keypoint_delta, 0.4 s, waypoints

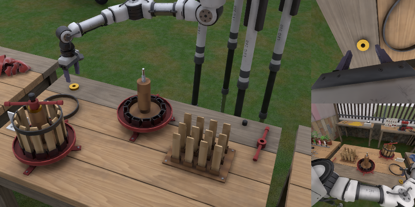R -415 938 1414, 2 100 -1, -39 0 -92, 70. Base. Camera 1016, 0 62 78, 100 1 0

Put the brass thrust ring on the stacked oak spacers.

R496503502496500501496500501 B500500500
